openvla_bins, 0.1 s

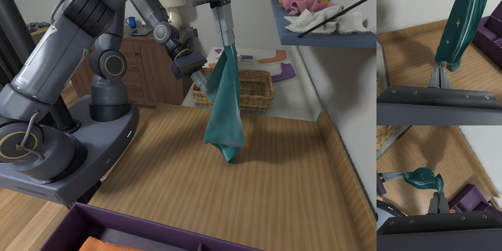R 79 -179 418, 28 81 52, 57 29 -76, 2. L 57 -117 642, 58 81 -9, -73 46 -51, 2. Base. Camera 515, -4 -78 -62

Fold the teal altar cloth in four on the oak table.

125 129 128 127 124 126 0 127 124 130 131 133 135 0 128 128 128
